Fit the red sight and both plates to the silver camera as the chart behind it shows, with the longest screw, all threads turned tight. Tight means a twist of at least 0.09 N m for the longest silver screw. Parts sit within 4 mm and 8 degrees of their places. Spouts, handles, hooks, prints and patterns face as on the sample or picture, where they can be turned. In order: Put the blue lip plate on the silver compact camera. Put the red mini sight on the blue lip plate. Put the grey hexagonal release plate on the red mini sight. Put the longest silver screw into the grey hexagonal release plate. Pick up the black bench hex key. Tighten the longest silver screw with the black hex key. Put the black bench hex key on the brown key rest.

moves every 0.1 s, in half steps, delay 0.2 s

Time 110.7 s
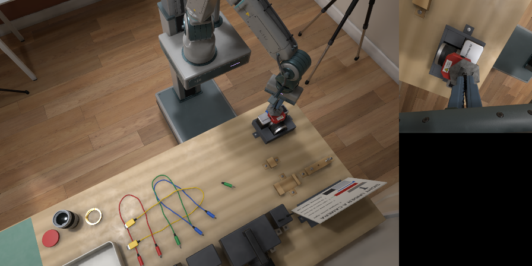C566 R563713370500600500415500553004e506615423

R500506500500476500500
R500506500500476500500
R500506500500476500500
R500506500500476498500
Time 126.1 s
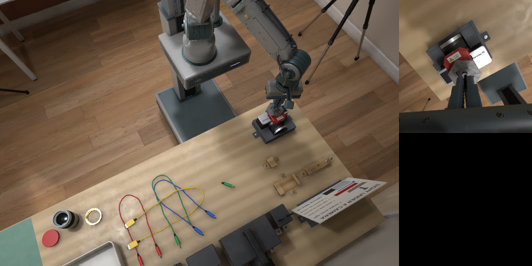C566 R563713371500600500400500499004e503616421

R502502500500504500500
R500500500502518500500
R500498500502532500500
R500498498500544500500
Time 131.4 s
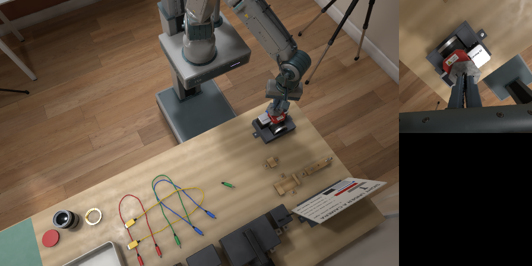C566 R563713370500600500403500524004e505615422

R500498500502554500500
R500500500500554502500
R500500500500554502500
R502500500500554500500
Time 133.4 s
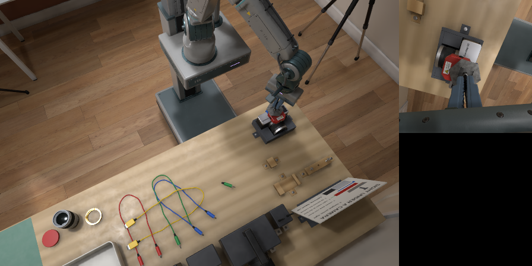C566 R564713370500600500422500563004e507615424

R500506500500478498500e490504489
R500506500500476500500
R502506498502476500500
R502506498500476500500
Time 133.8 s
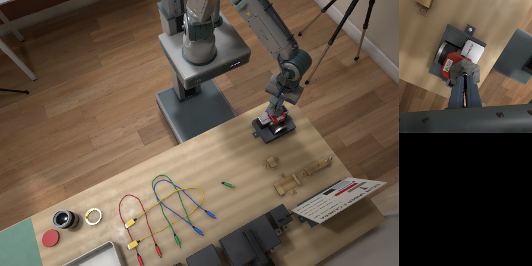C566 R564713371500600500413500549004e505615422

R502506500500476498500
R500506500500476498500
R500506500500476500500
R500506500500476500500
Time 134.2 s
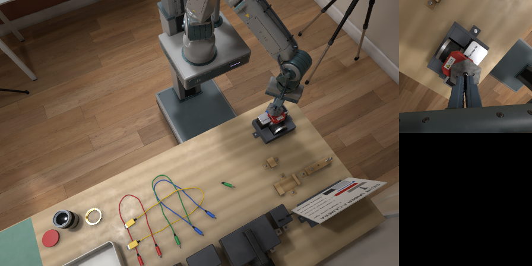C566 R564713370500600500407500536004e505616422

R500506500500476500500
R500506500500476500500
R500506500500476500500
R500506500500476500500
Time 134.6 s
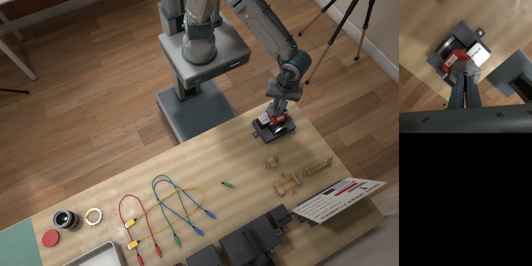C566 R564713370500600500402500521004e504616421

R500506500500478500500
R500506500500478500500
R500508500502484500500
R502508500502490500500
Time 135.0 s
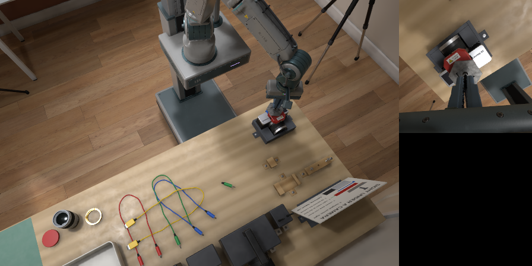C566 R564713370500600500400500505004e503616420

hold
hold
R500506500500496498500
R500502500500492498500
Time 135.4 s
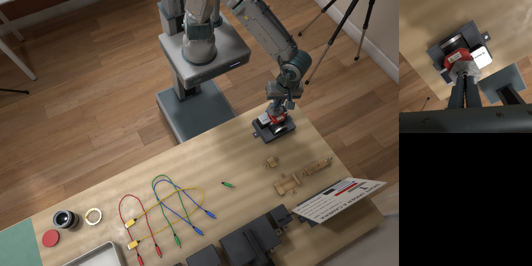C566 R564713370499600500400499498004e503616420

R500500500500476500500
R502500500500460500500
R500498498500448500500
R500498500500446498500
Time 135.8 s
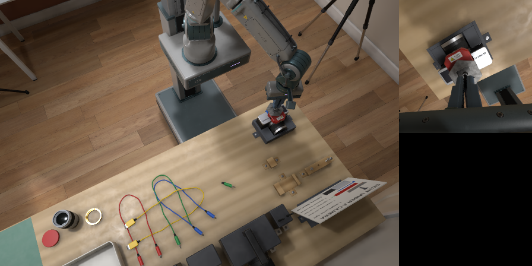C566 R564713371500600500400500491004e502616420

R500500500500454498500
R500500500498466500500
R500500500498480500500
R500500502500492500500
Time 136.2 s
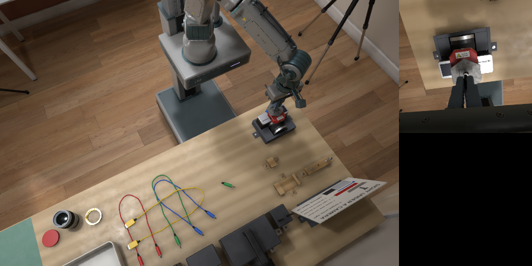C566 R564713370500600500411500455004e500617418

hold
hold
R500502500
R500502500500504500500
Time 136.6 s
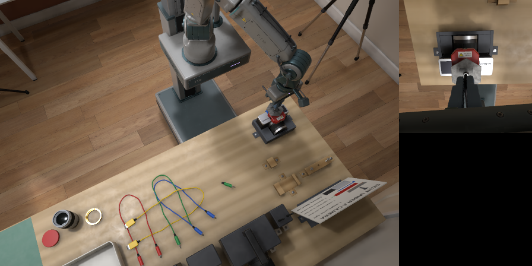C566 R564713371500600500414500449004e500617418

R500504500500510500500
R500502500500516500500
R500502500500522500500
R500500500500524500500
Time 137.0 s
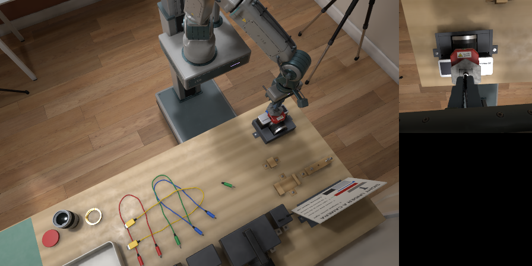C566 R564714371500600500412500453004e500617417

R500500500500526500500
R500500500500526500500
R500500498500526500500
R500500498500524500500
